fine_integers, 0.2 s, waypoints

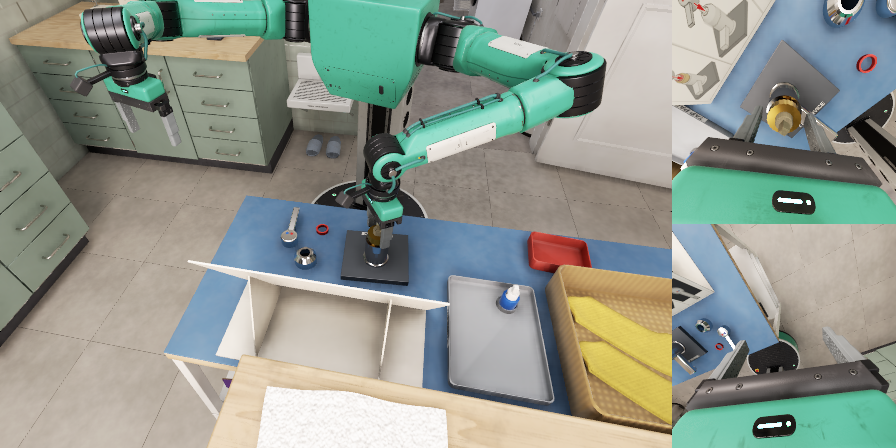R 699 -240 301, 0 0 -100, 0 -100 0, 110. L 594 251 111, 0 1 -100, -70 -72 0, 62. Camera 1162 432 759, -61 -31 -72, -44 90 -1
69907,-23981,30143,31400,-8,-35,11000,59403,25129,11141,-29044,11810,37,6179

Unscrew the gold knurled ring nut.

69935,-23974,30120,31402,-10,-21,11000,59387,25156,11023,-25428,18362,8,6178
